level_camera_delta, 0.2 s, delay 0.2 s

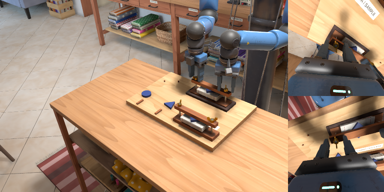R 167 717 1154, 1 100 0, 61 0 -79, 45. L 278 718 1039, -1 100 0, -92 0 38, 46. Base. Camera 837, -6 57 82, 99 10 0

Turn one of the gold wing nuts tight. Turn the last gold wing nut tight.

R501500499500394500500 L500500501500395500500 B500500500
